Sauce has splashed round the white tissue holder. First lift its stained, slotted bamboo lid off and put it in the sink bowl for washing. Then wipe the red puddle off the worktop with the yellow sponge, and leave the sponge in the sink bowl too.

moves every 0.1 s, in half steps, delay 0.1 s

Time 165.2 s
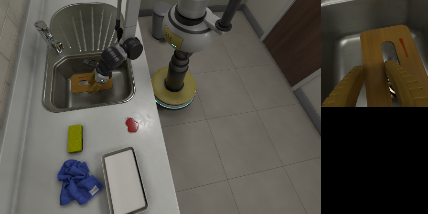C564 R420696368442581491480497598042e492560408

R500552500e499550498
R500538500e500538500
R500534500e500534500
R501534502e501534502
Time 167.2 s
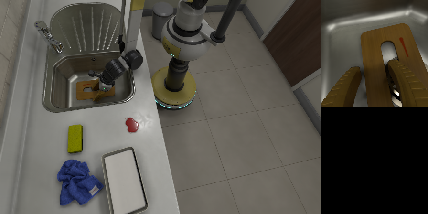C564 R420711368442581491480496598057e493575409

R500444500500492500518
R502424499500480500500
R502410499499470498500
R501406497499466498500
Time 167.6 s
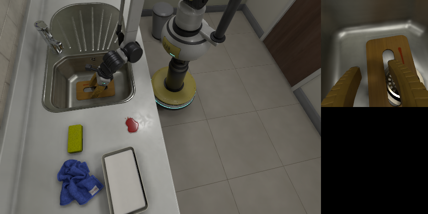C564 R420696368445582484467496594068e497562416

R499404498498462501500
R501404497498462501500
R501408494498462501500
R500416486498462501500
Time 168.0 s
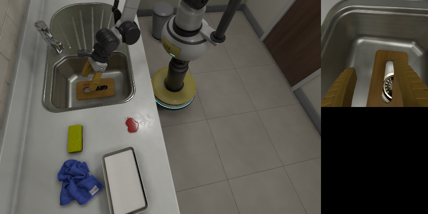C564 R421675367452582470443497582075e504547429

R500426474497462499500
R501440464497462499500
R500450452498462501500
R501460442498462501500
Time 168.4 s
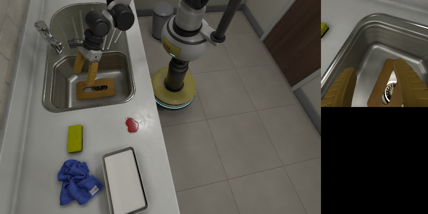C564 R421662360462582458423497563075e509541435

R504474431497462499500
R503486420497462499500
R502494411499462498500
R503500404499462498500
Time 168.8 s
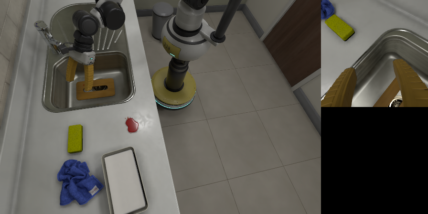C564 R421658343476583449408498540075e506545431

R504504405497462499500
R504506402497462499500
R503506404497464499500
R504506402497462499500
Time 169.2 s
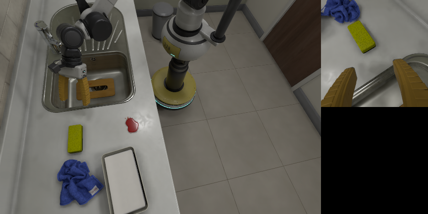C564 R422658323492582444401499513075e499555422

R504506402499462498500
R502504406499464498500
R503504422497470499500
R503504441497478499500
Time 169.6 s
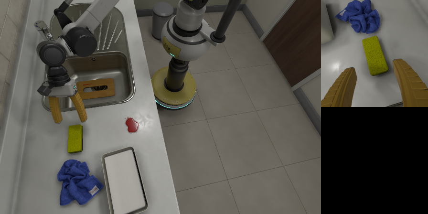C564 R423659302509582444401500485075e493571412

R501502464498488501500
R500500486498494501500
R501500497
hold
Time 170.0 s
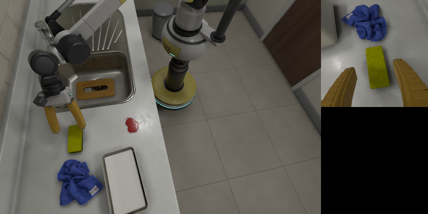C564 R423659299511582444402500480075e492576409

hold
hold
R501510490
R502524480
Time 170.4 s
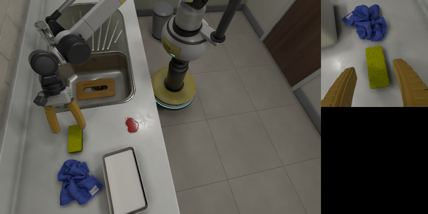C564 R423660298511582444402500481075e492577408

R504534473
R506538475
R503538482
R501536487
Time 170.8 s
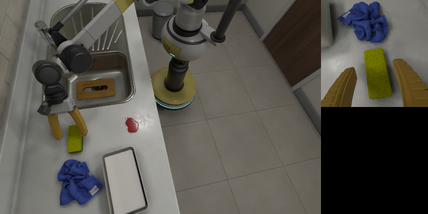C564 R423668293511582444402500481075e491584405

R501532494
R502524499
R500514500
hold
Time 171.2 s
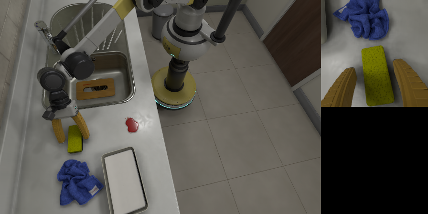C564 R424673293511582444402500481075e490587404

hold
R500500500500500500460
R500500500500500500460
R500500500500500500460
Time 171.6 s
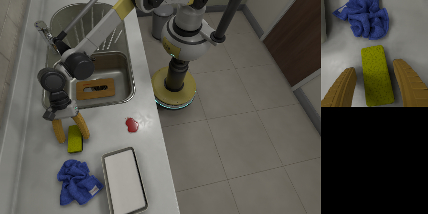C564 R424673293511582444402500481075e490588404

hold
R500500500500500500461
hold
hold
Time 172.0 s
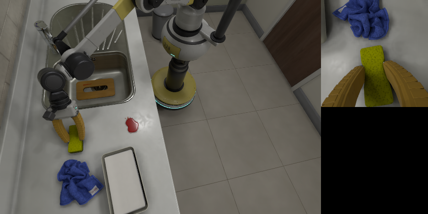C564 R424673293511582444402500481037e490588404

hold
R500500500500500500494
hold
R500498500500500500490
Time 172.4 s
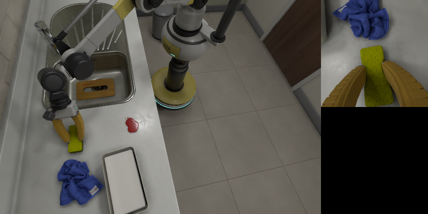C564 R424673293511582444402500481028e490587404

R500482500500500500490
R498466501500500500507
R500460500
R500464500
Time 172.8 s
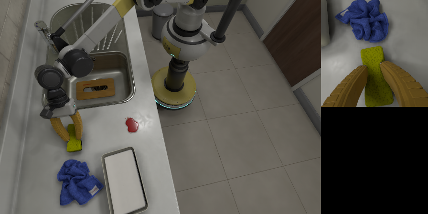C564 R423667293511582444402500481025e491585405

R500478500
hold
hold
hold
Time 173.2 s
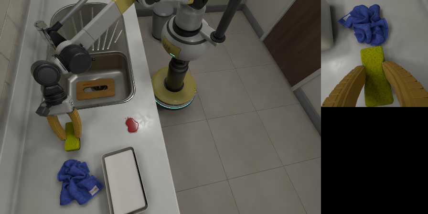C564 R423665293511582444402500481033e491583405

hold
hold
R520500506500508500500
R544500513500516500500
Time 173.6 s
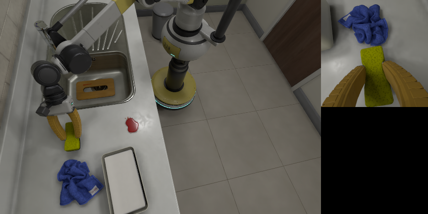C564 R425665293510582443401500483033e492581406

R571500521500524500500
R585500529500530500500
R598500535502534499500
R602500537502536499500
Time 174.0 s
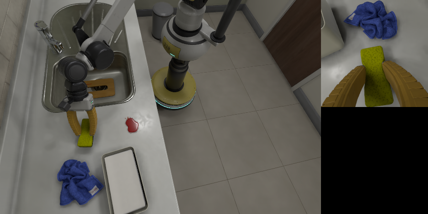C564 R442665299498581442400500504033e504562409

R602502534503536501500
R602502534503536501500
R602502534502536499500
R597504533502534499500
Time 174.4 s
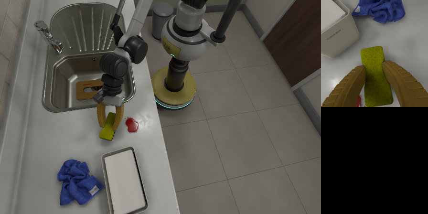C564 R464665306482581445405500530033e519549413

R587514528502530499500
R568524521502524499500
R536534512502514499500
R513536506
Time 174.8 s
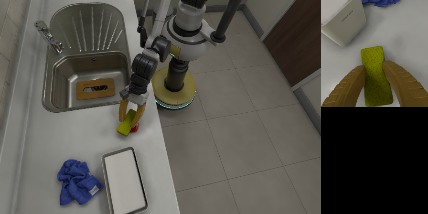C564 R478670311472581449412499547033e527546412

R500528500
R499514498
R500506500
R500506500
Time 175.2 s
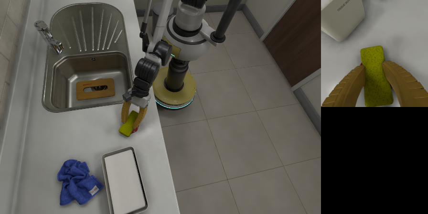C564 R478673311473582449412500547033e526548410

R499508498
R500508500
hold
hold
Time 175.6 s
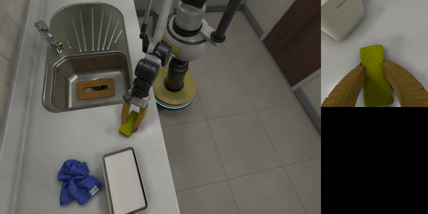C564 R478674311473582449412500547033e526549409

hold
hold
hold
hold
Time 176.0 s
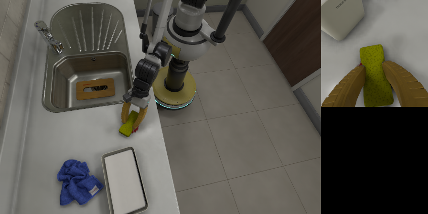C564 R478674311473582449412500547033e526549409

R495502503
R487502509
R475502516
R467502523
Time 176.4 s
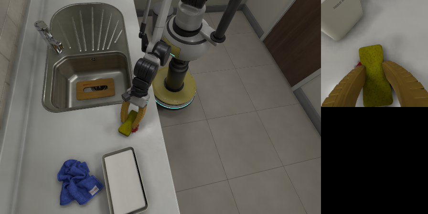C564 R476674313473582449412500547033e525549410

R464502525
R466502524
R471502521
R481500515
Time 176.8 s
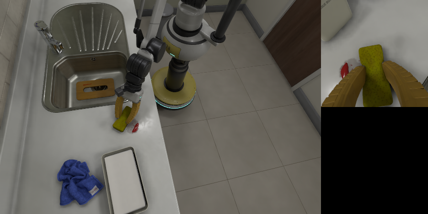C564 R469674318473582449411500547033e522548412

R493490504
R506478494
R533474474
R560478457
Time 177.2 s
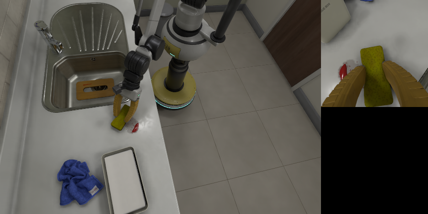C564 R471671316473582449412500547033e524546414

R576496444
R573508447
R550518463
R526522481499500498500
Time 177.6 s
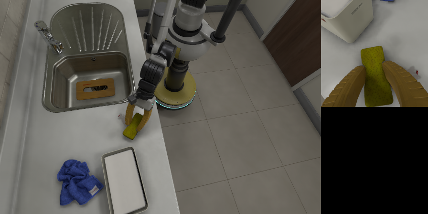C564 R485672306472582450412499547033e530548409

R510520494
R502514499
R497508502
R492506505
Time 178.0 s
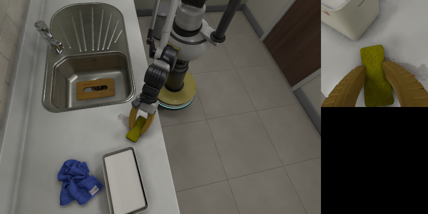C564 R487674305473582449412500547033e530550407

R485504510
R479502516
R471502521
R464502525
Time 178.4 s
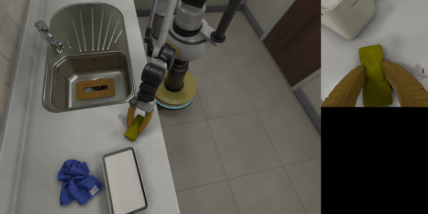C564 R483675308473582449412500547033e528549408

R461502527
R459502529
R457502530
R457502530
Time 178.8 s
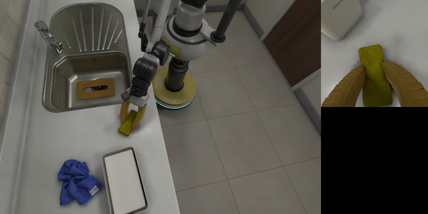C564 R475675313473582449412501547033e524549410

R459502529
R461502525
R466502521
R471502518
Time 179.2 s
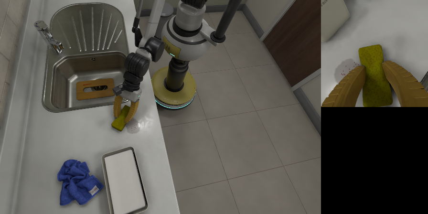C564 R467674319473582449412500547033e520548413

R483502514
R488502508
R500502500
R513502491
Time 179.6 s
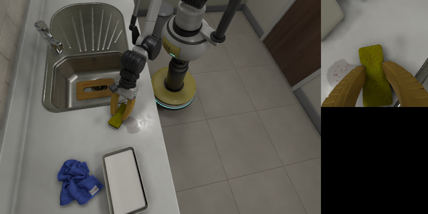C564 R465674320473582449412500547033e520548414

R533502481
R548502472
R562504463
R566504458
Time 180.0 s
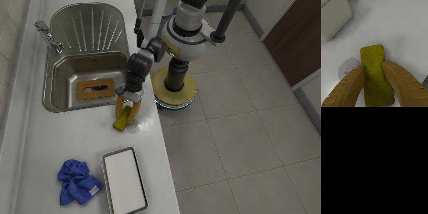C564 R475675315473582449412500547033e524548411

R561502461
R557502466
R543502475
R527502483
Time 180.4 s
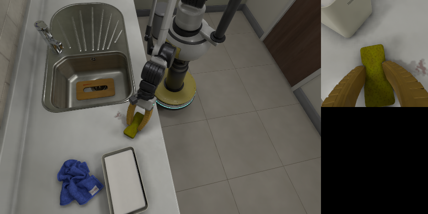C564 R486675308473582449412500547033e529549408

R503502498
R482502509
R458502524
R437502535
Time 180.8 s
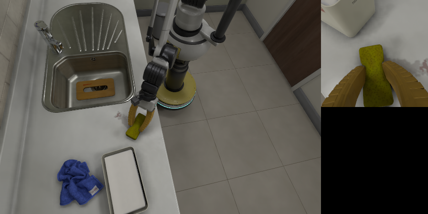C564 R483675309473582449412500547033e528549409

R424502544
R419502547
R420502546
R430500542
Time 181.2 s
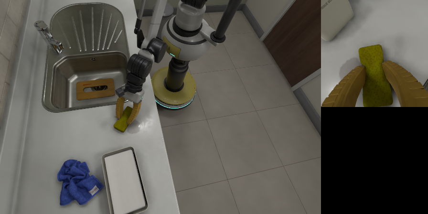C564 R468675319474582449412501547033e521548413

R444488535
R456472531
R453454535
R441446542
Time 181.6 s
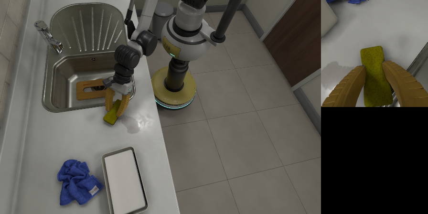C564 R457669326473582449412500547033e518545419

R434452549
R434464549
R446478539
R461488527
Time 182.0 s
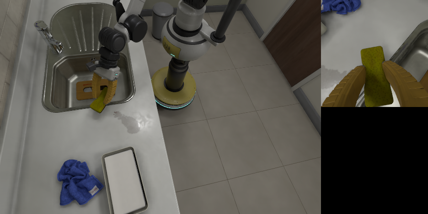C564 R444661336474582449412501547033e516541427

R477496517
hold
hold
hold
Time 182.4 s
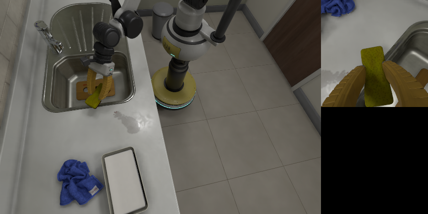C564 R442660338473582449412500547033e515541429

hold
R500500500
hold
hold
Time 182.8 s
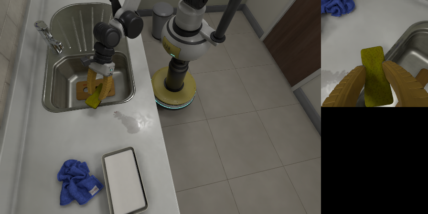C564 R442660338473582449412500547033e515541429

R513504487
R527508471
R542514454
R553518445
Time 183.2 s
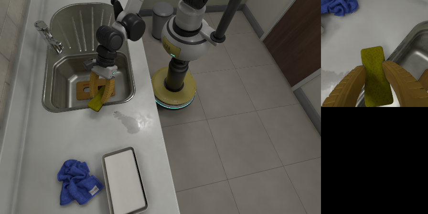C564 R447662332473582449412500547033e516542425

R556524443
R551530446
R534538464
R518544484
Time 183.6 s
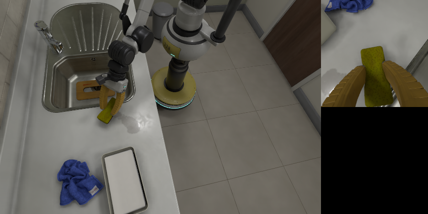C564 R457668321473582449412500547033e518546417

R505538497
R502530499
R508516497
R517506496
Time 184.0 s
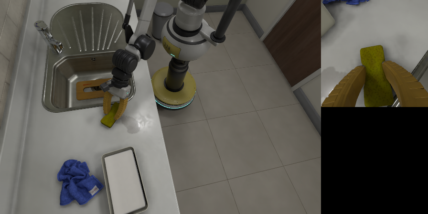C564 R458674321473582449412500547033e516550414

R522504493
R522502493
R507502496
R489502498
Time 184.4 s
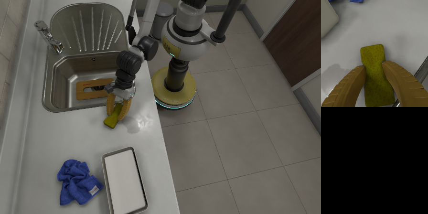C564 R461675320473582449412500547033e518549413

R471502499
R458502501
R454502503
R456500505
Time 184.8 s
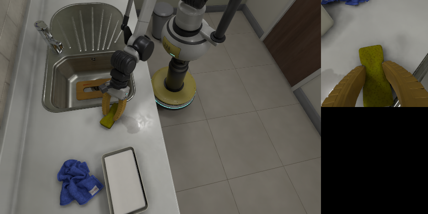C564 R454675320473582449412500547033e514551414

R465486508
R473470517
R472454530
R465446539
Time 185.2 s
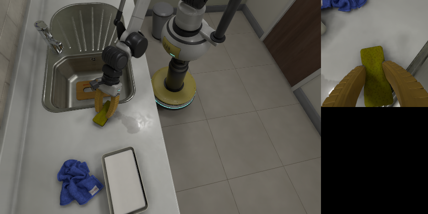C564 R448669324473582449412500547033e513548418

R459452543
R460464542
R468478535
R476488525
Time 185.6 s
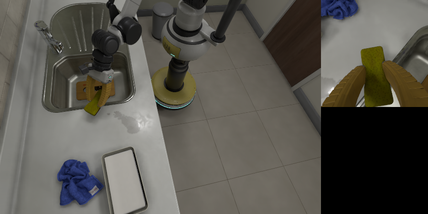C564 R440661332473582449412500547033e513543426

R487496513
hold
R500500500
hold
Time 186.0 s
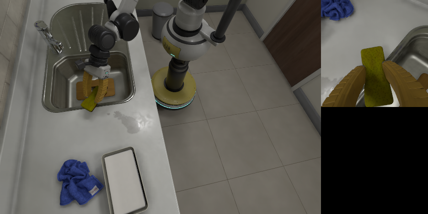C564 R438660334473582449412500547033e513543427

hold
hold
R490498514500508500500
R479498530500516500500
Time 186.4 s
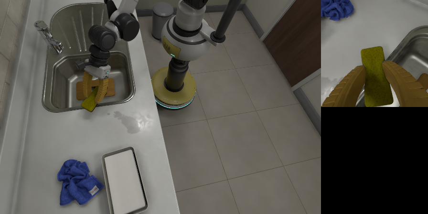C564 R437660335472582450413500549033e513543427

R466500548500526500500
R460504556502534499500
R458512560502538499500
R461520554502540499500
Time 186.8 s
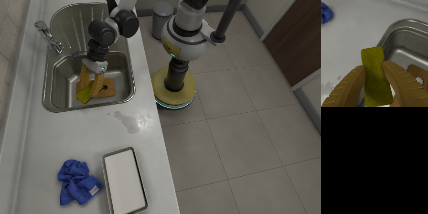C564 R429661346462582457426501567033e512542429

R466532543501540502500
R471544533503538501500
R478558521502538499500
R483570511502540499500
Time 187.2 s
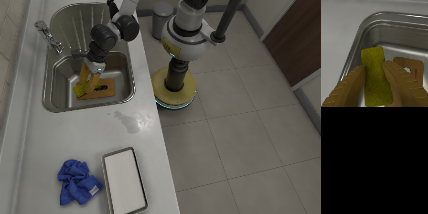C564 R423670354452582470447501585033e508546425

R488580503502540499500
R489584502502538499500
R491592501502534499500
R494598499502526499500
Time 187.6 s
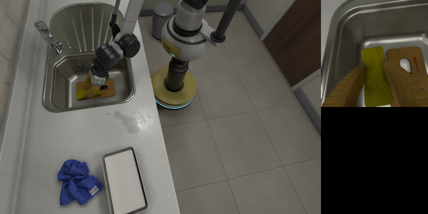C564 R421688354446583484473501596033e502560414

R497596499502516499500
R498582501
R501560502
R502540499
